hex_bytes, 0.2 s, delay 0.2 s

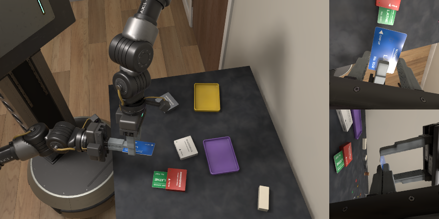R -135 821 451, 99 -1 -17, 5 -94 34, 0. L -119 810 453, -6 94 -34, -16 -34 -93, 53. Camera 955, -3 82 58, 100 4 0

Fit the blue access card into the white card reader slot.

800800800800800800FFF800800800800800800660
